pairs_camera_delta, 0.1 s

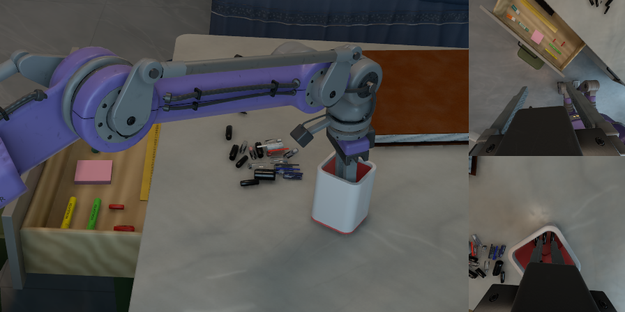R 184 62 1264, 5 76 65, 29 61 -74, 16. L -372 -305 1188, -5 82 57, 70 44 -57, 80. Camera 979, 5 -82 -57

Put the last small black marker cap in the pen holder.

R: position x=+0 y=+0 z=+0 | L: position x=+0 y=+0 z=+0
